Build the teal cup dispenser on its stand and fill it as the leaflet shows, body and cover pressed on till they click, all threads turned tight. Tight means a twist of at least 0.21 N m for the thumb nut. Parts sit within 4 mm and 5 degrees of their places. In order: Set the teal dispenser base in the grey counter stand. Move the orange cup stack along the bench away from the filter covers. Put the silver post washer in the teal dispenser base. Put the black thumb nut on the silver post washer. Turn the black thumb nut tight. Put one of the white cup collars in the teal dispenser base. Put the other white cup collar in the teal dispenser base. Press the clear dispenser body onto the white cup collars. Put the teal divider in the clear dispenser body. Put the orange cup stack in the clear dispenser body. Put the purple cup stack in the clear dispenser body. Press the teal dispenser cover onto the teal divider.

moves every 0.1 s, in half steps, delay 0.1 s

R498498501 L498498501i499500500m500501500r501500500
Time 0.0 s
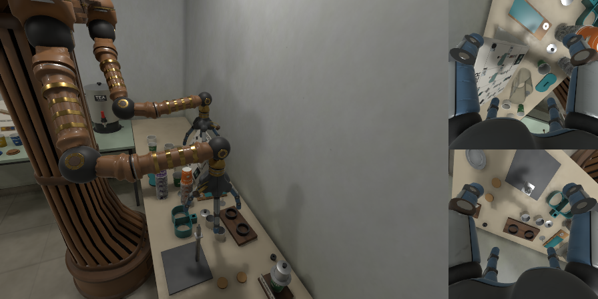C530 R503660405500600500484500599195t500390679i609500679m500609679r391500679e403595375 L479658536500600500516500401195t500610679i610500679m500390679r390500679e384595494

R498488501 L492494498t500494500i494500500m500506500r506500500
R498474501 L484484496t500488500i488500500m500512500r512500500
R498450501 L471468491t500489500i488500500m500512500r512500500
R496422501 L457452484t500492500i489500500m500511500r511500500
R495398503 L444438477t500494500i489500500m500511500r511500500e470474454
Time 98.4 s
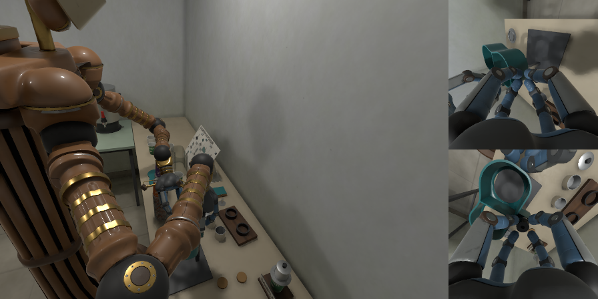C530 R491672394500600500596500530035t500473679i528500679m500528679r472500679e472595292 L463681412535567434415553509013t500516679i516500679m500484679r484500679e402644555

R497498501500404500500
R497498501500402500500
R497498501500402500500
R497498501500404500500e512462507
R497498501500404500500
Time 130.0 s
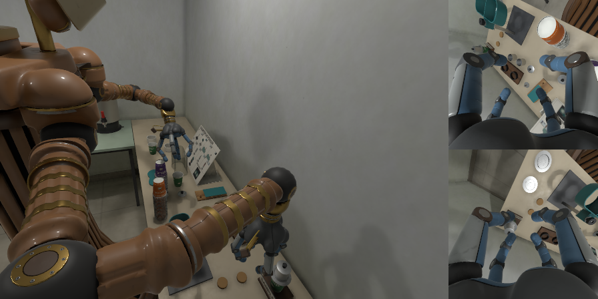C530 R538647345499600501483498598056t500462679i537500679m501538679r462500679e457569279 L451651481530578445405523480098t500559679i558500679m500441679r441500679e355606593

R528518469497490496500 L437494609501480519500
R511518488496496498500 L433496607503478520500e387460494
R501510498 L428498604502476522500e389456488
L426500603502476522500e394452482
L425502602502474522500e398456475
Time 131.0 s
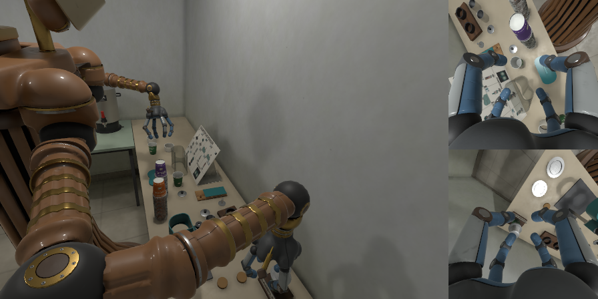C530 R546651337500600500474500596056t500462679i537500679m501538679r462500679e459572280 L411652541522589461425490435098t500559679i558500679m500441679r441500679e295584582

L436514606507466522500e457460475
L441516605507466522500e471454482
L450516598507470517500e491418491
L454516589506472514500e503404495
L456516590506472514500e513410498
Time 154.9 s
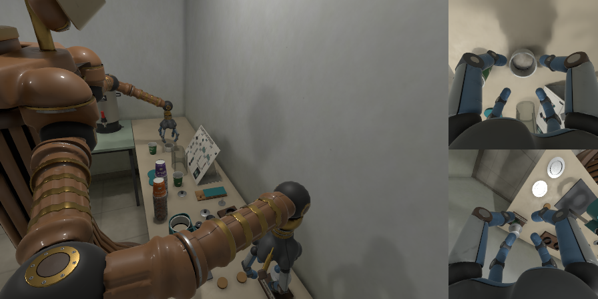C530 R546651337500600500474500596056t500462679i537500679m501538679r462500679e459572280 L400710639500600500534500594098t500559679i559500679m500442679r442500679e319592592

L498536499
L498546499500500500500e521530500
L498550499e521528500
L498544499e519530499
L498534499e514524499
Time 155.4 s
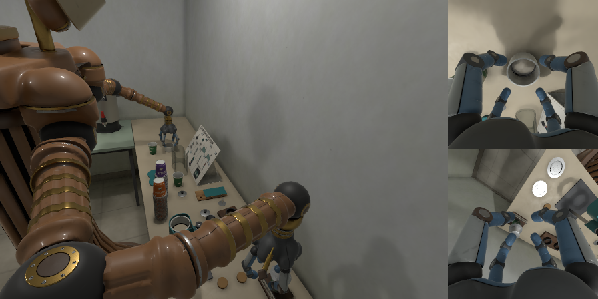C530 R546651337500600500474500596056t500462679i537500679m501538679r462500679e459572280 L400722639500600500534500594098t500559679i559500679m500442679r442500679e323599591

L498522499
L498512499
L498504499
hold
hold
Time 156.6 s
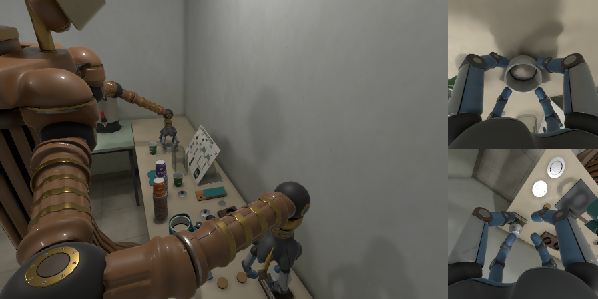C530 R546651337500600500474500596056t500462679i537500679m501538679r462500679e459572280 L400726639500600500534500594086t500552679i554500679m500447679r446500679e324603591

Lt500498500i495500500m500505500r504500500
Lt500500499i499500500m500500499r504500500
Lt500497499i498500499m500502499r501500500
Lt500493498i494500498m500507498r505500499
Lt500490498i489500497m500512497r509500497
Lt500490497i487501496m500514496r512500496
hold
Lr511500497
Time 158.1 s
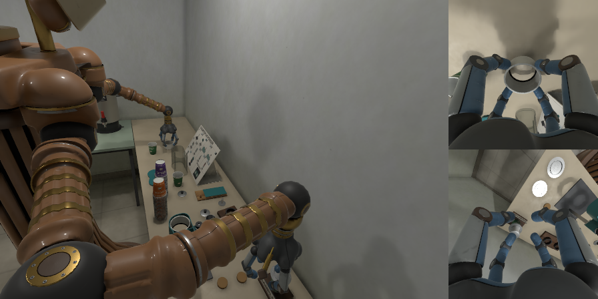C530 R546651337500600500474500596056t500462679i537500679m501538679r462500679e459572280 L400719639500600500534500594077t500546679i548500678m500450679r452500678e322599591

L514390449499506502500e481430506
L520396429497506501500e485436503
L525406416497508501500e490440502
L528416406497508501500e493444501
L529424400496508500500
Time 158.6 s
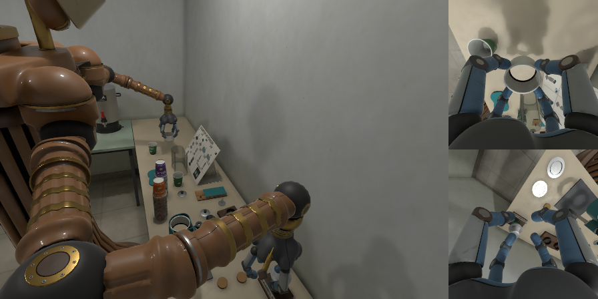C530 R546651337500600500474500596056t500462679i537500679m501538679r462500679e459572280 L406690622500600500540500592077t500546679i548500678m500450678r452500678e315580591

L529430395496508500500e508454502
L530434393496510500500e514454503
L532440390495510502500e524464506
L534444386495510502500e530472507
L535448385496510500500e536474508
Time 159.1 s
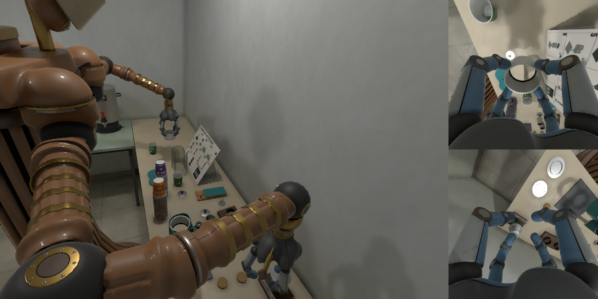C530 R546651337500600500474500596056t500462679i537500679m501538679r462500679e459572280 L413673596500600499546501589077t500546679i548500678m500450678r452500678e315567592

L535450385497510501500e544476510
L535452385497510501500e555478511
L534458382495510502500e561482513
L534458382495512502500e573484512
L534460382496512500500e581488510
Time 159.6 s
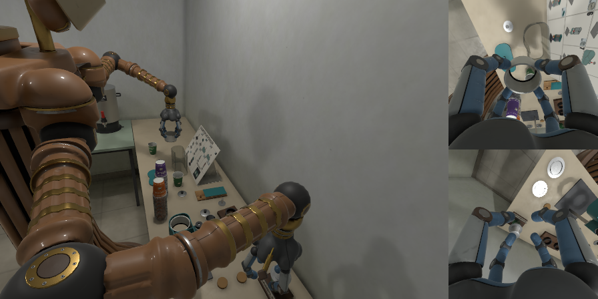C530 R546651337500600500474500596056t500462679i537500679m501538679r462500679e459572280 L424659562499600497555503584077t500546679i548500678m500450678r452500678e328559594

L537462381496512500500e588490509
L534464382496512500500e597492505
L534466382496512500500e604490501
L534468382496512500500e615492494
L535470380496512500500e623494487
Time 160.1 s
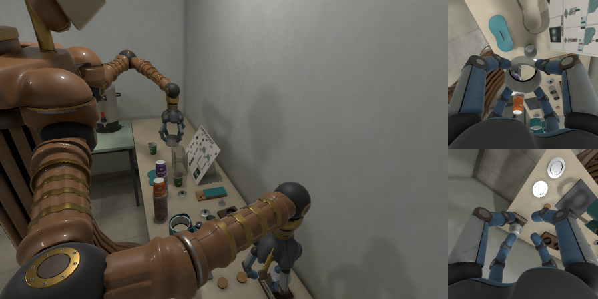C530 R546651337500600500474500596056t500462679i537500679m501538679r462500679e459572280 L433650533498600496563504578077t500546679i548500678m500450678r452500678e352555596

L535472380496512500500i488500497m501513497e628494478
L533474379496512500500e630496470
L533474379496512500500e630498461
L535476380496512498500e628498451
L534478382496512498500e624496442
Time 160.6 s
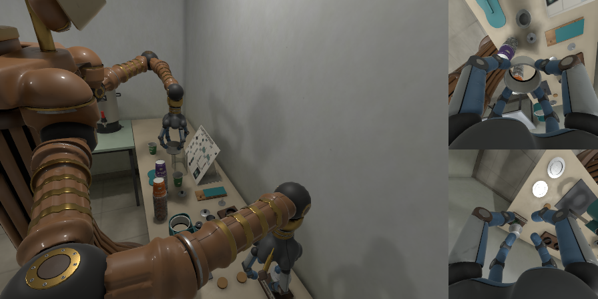C530 R546651337500600500474500596056t500462679i537500679m501538679r462500679e459572280 L444642496497600494572506569077t500546679i548499679m500450679r452500678e387552588

L534480382496510500500e620496433
L533480379496510500500e618500425
L533482379496512498500e612506417
L533484379496512498500e604506413
L533488379496510498500e595506408
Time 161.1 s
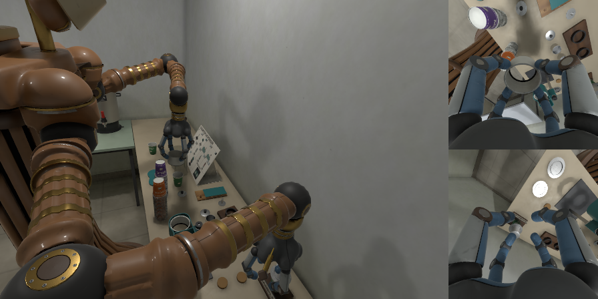C530 R546651337500600500474500596056t500462679i537500679m501538679r462500679e459572280 L454637463497600493579507561077t500546679i548499679m500450679r452500678e421550568

L534490382496510498500e587506401
L534492382496510498500e579508399
L533494379496510498500e573512394
L533498379496508498500e565514392
L535502380496508498500e557516390
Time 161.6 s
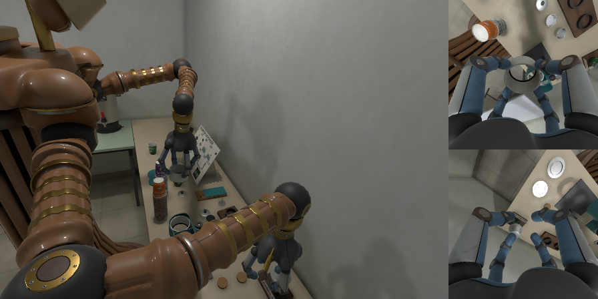C530 R546651337500600500474500596056t500462679i537500679m501538679r462500679e458572280 L464635429496600491585509553077t500546679i548499679m500450679r452500678e445551540

L537506381496508498500e550522390
L534510382496508498500e543524387
L533520384496508495500e536528387
L534530386496506495500e528532388
L532544394497506496500e522542391
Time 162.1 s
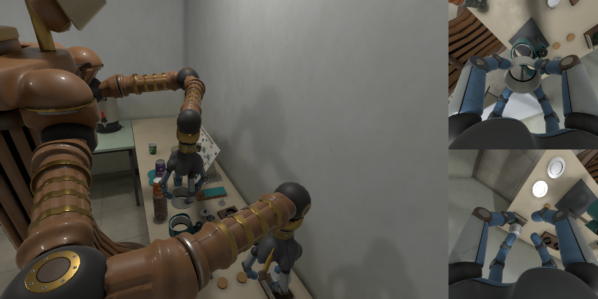C530 R546651337500600500474500596056t500462679i537500679m501538679r462500679e459572280 L474639396495599490588509546077t500546679i548499679m500450679r452500678e458557509

L527558408497506496500e515548404
L519566440e509548432
L511566472497502496500e505546466
L504552493e502536488
L501532503e501520494
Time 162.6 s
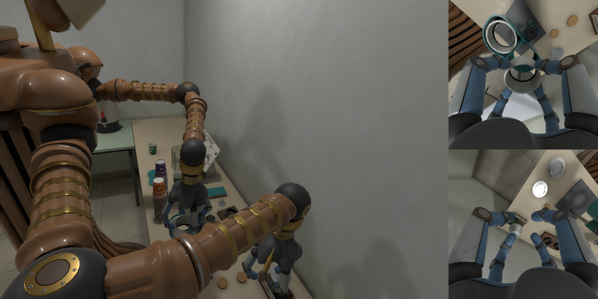C530 R546651337500600500474500596056t500462679i537500679m501538679r462500679e459572280 L480654378495599490590509542077t500546679i548499679m500450679r452500678e462568487

L499516506
hold
hold
hold
hold
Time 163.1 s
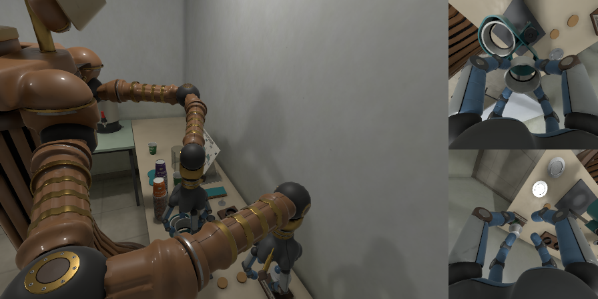C530 R546651337500600500474500596056t500462679i537500679m501538679r462500679e459572280 L480658378496599489590509542077t500546679i548499679m500450679r452500678e462570487

hold
hold
hold
L496498503
hold
L496498503
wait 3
L496502500
L496508500
L496510500500502500500
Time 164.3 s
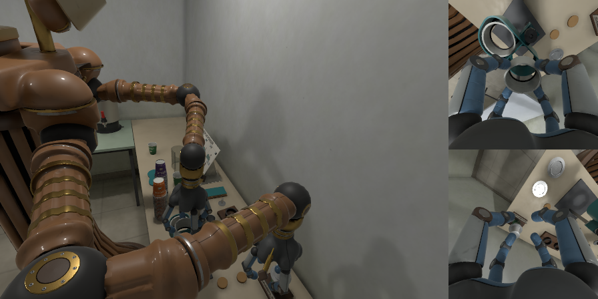C530 R546651337500600500474500596056t500462679i537500679m501538679r462500679e459572280 L480659378496599489590509542077t500546679i548499679m500450679r452500678e462570487

L497508501
L497508501
L496510500
L496510500500502500500
L497510501
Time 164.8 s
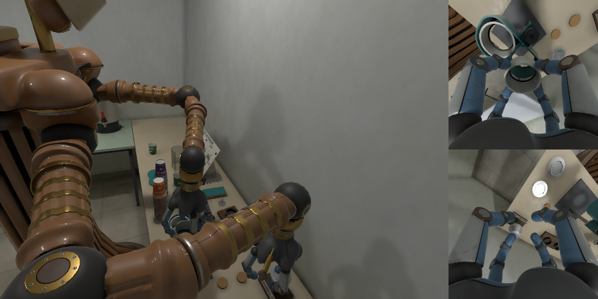C530 R546651337500600500474500596056t500462679i537500679m501538679r462500679e459572280 L480662378496599489591509541077t500546679i548499679m500450679r452500678e462573487

L496510503
L496510503
L496508503
L497506505
L500502509e502500501
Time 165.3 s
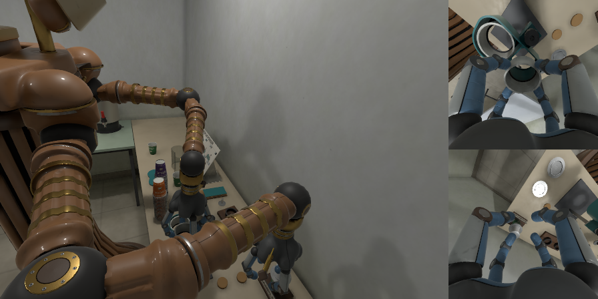C530 R546651337500600500474500596056t500462679i537500679m501538679r462500679e459572280 L480665378495599489591509541077t500546679i548499679m500450679r452500678e462575486

L501504507e501498498
L498506504501500498500
L496508500504500497500
L496506500508500498500
L495506497511500497500
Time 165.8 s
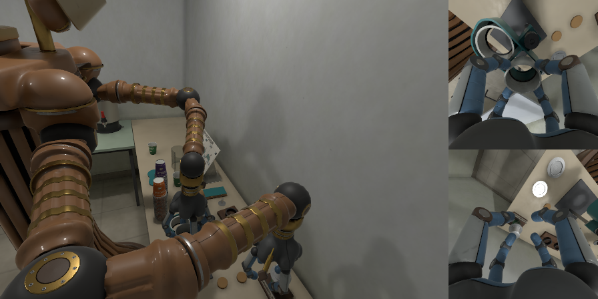C530 R546651337500600500474500596056t500462679i537500679m501538679r462500679e459572280 L480667379496599490591508541077t500546679i548499679m500450679r452500678e462574486

L493508496512500495500t500492498i488500497r512499497
L493510496509500496500
L496508495508500498500
L495508497506502497500
L494510499
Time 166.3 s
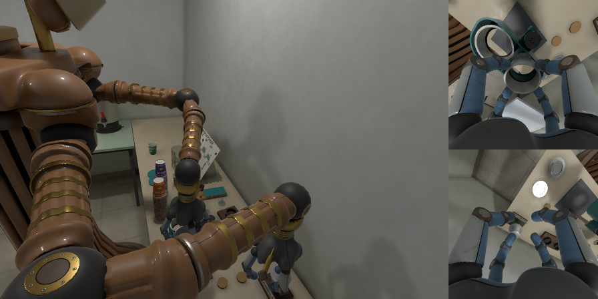C530 R546651337500600500474500596056t500462679i537500679m501538679r462500679e459572280 L480669378499600499591502541077t500546679i548499679m500450679r452499678e462573479

L496510500
L497506501
hold
hold
Lt500493498i489500497m500512497r510500497
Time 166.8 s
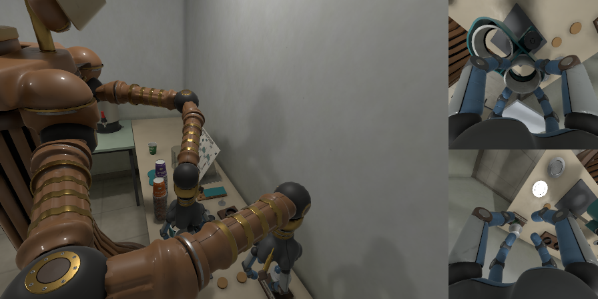C530 R546651337500600500474500596056t500462679i537500679m501538679r462500679e459572280 L480672377500600500591500541077t500547679i548499679m500450679r452499678e462575477

Lt500497499i496500499m500505499r504500499
Lt500501500i501500500m500499500r499500500
Lt500501500i501500500m500499500r499500500
Lt500502500i502500500m500498500r498500500
Lt500502500i502500500m500498500r498500500
Lt500505500i504500500m500496500r496500500
Lt500509500i507500500m500493500r492500500
Lm500495500r494500500
Lm500498499
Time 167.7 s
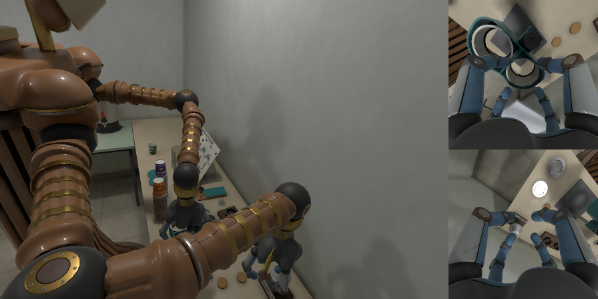C530 R546651337500600500474500596056t500462679i537500679m501538679r462500679e459572280 L480672377500600500591500541087t500552679i553499679m500445679r447499679e462574477

hold
Li500501500
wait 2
L497484501t500504499i504500499m500496500r496501500
L495470504t500510499i510500499m500490500r490501500
L493452521500498500500t500514500i515500500m500485501r485500500e500468516
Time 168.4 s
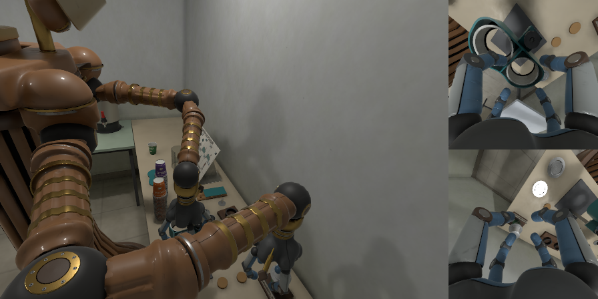C530 R546651337500600500474500596056t500462679i537500679m501538679r462500679e459572280 L480671377500600500591500541098t500559679i558500679m500442678r442500679e462574477

L485442544500496500500t500516500i517500500m500483500r483500500
L480450580500492500500t500517500i518500500m500482500r482500500
L473470610500492500500i513500500r487500500e494472604
L472484624501490503500e488472611
L471488625501488503500e482480610
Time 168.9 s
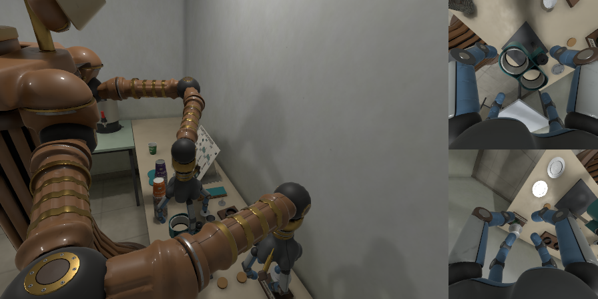C530 R546651337500600500474500596056t500462679i537500679m501538679r462500679e459572280 L475659397501600499589499546147t500583679i583500679m500417679r417500679e461564495

L470492624501486503500e475486609
L470494624502486501500e468486610
L470496624502486501500e461486611
L469498626501484503500e454488607
L469500626501484503500e446490609
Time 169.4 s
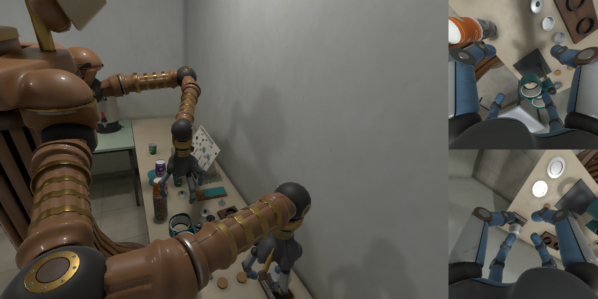C530 R546651337500600500474500596056t500462679i537500679m501538679r462500679e458572280 L468657430501600499582500557149t500584679i584500679m500416679r415500679e453558527

L470502627502484501500e439488606
L471502625502482501500e432490602
L470502623502482501500e425490598
L468504623502482501500e417486592
L470506624502482501500e411486586
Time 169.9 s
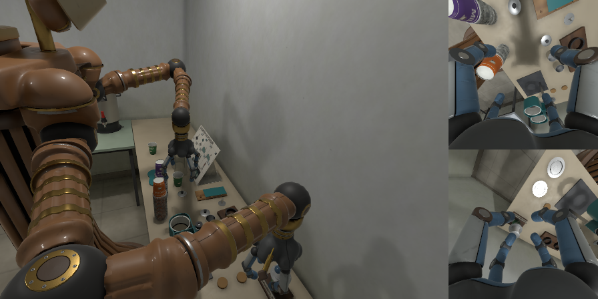C530 R546651337500600500474500596056t500462679i537500679m501538679r462500679e458572280 L460658464501600499572500570149t500584679i584500679m500416679r415500679e434555557

L470508624501484503500e406494581
L470508623501484503500e399492578
L470510623502482501500e398494568
L469510622502482501500e395496560
L469512622502482501500e391490555
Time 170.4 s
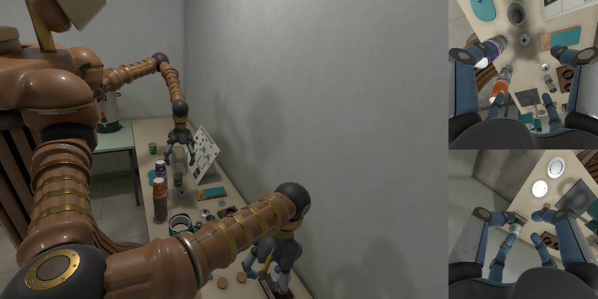C530 R546651337500600500474500596056t500462679i537500679m501538679r462500679e458572280 L452660498500600499559501580149t500584679i584500679m500416679r415500679e405552580

L470514623503482499500e391492546
L470516623503484499500e397498535
L470518623502484501500e400500530
L470520623500484500500e404502523
L471524621500486500500e411506518
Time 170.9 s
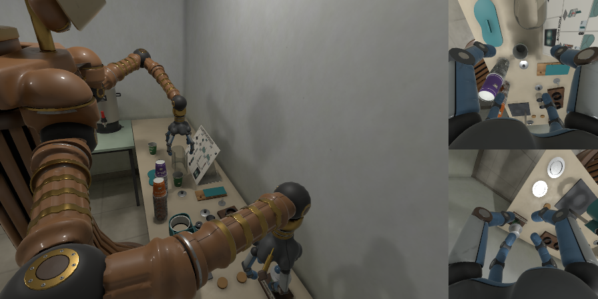C530 R546651337500600500474500596056t500462679i537500679m501538679r462500679e458572280 L444665531500600500546500589149t500584679i584500679m500416679r415500679e375550592

L471530618503488499500e420512514
L471534618503488499500e429516510
L473542613503488499500e442520507
L475550602500488500500e456528506
L480556575500492500500
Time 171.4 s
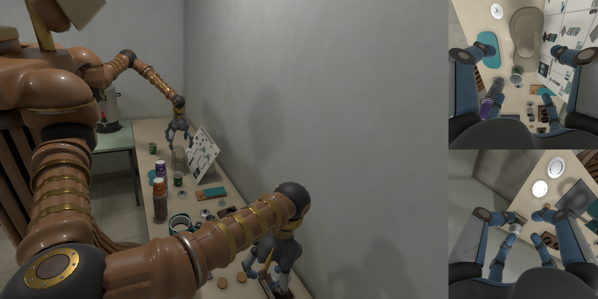C530 R546651337500600500474500596056t500462679i537500679m501538679r462500679e459572280 L437675563500600500535500594149t500584679i584500679m500416679r415500679e352554595

L488558548503494499500
L493546521
L497528505
L499512497
hold
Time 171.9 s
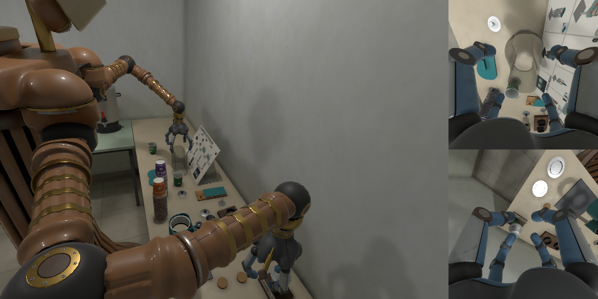C530 R546651337500600500474500596056t500462679i537500679m501538679r462500679e459572280 L435687572500600500532500595149t500584679i584500679m500416679r415500679e348563597

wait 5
L498500499
hold
hold
hold
L498504499
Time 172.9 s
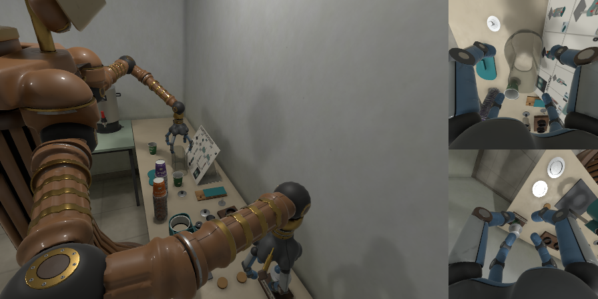C530 R546651337500600500474500596056t500462679i537500679m501538679r462500679e459572280 L435687571500600500532500595149t500584679i584500679m500416679r415500679e349563597

L497512501
L497522501500502500500
L496532503
L497540501500502500500e510528503
L497544501e512530502
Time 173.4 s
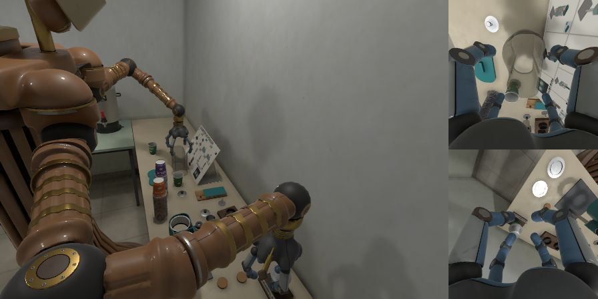C530 R546651337500600500474500596056t500462679i537500679m501538679r462500679e459572280 L435693572500600500533500594149t500584679i584500679m500416679r415500679e349567597

L499538502e515524501
L497532501
L498520499
L496512498
L498504499
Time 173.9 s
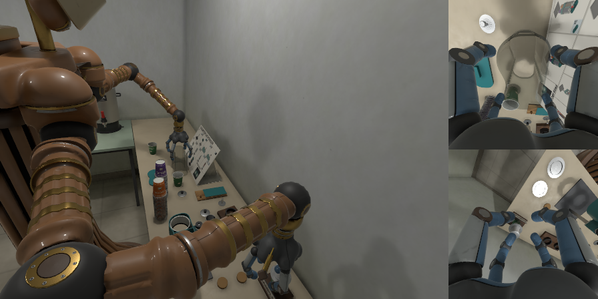C530 R546651337500600500474500596056t500462679i537500679m501538679r462500679e459572280 L435701572500600500533500594149t500584679i584500679m500416679r415500679e352573597

hold
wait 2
Lt500491500i495500500m500505500r505500500
hold
Lt500494500m500505500r505500500
Lt500500501i495500500m500505500r505500500
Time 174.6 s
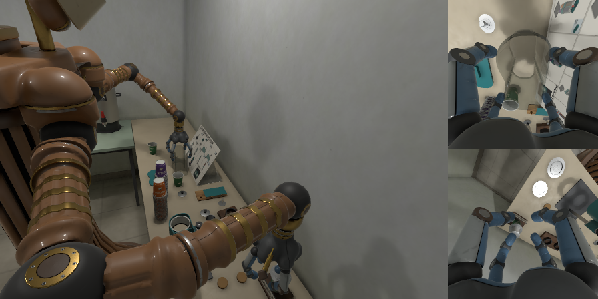C530 R546651337500600500474500596056t500462679i537500679m501538679r462500679e459572280 L435702572500600500533500594139t500577679i581500679m500419679r419500679e352574597

Lt500501500i495500500m500505500r505500500
Li495500500m500505500r505500500
Lt500498500i495500500m500505500r505500500
Lt500497500i495500500m500505500r501500500
Lt500495500i501500500m499500500r499500500
Lt500499500i499500500m500502500r502500500
Lt500492499i486500499m500514499r515500499
Lt500483499i473500497m500527497r527500497
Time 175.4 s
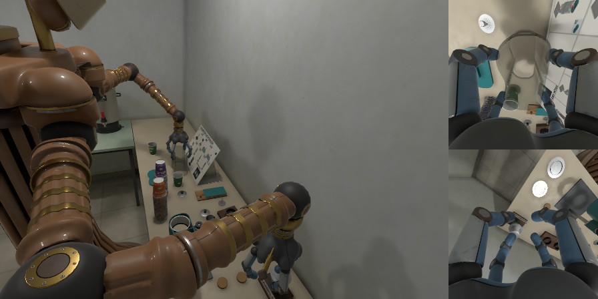C530 R546651337500600500474500596056t500462679i537500679m501538679r462500679e459572280 L435702572500600500533500594131t500575679i576500679m500425679r423500679e352574597

Lt500477497i466500494m500534494r533499494
Lr531498495
Li468501494m499532494r529496495
Lt500480497i468502494
Lr529495495
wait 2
L497486501
L498468499i468503494r529494495
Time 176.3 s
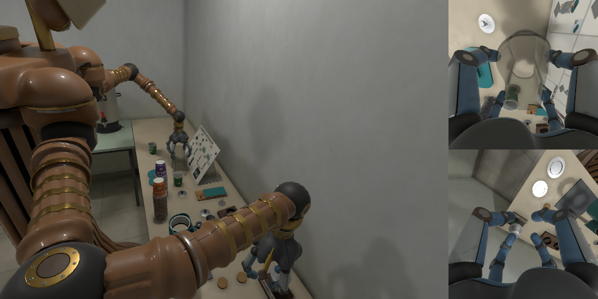C530 R546651337500600500474500596056t500462679i537500679m501538679r462500679e459572280 L435702572500600500533500594125t500572679i573499679m501428679r429502678e352574597

L497440496
L499414488e490442497
L504398471m498533494r528493495e501430494
L511394447e516432491
L515400426e528440490
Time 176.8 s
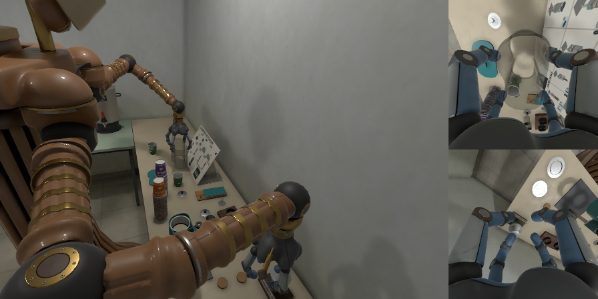C530 R546651337500600500474500596056t500462679i537500679m501538679r462500679e458572280 L436682567500600500533499594125t500572679i573499679m502428679r429502679e350561596

L518410416502502501500e541444488
L519418410e551450486
L520422404i468504494r528492495e559456484
L519426401499500502500e567460481
L519432397e572472480
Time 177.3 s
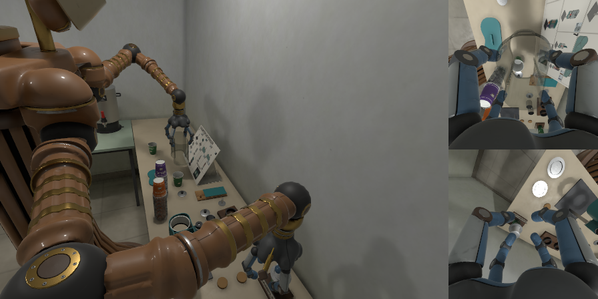C530 R546651337500600500474500596056t500462679i537500679m501538679r462500679e459572280 L441658543500600502534498594125t500572679i573499679m502428679r429501679e360545593

L520436395502500501500e575506488
L523440394502502501500m497533494r528491495
L522444391
L522444391499502502500e596500470
L521446389e603518465
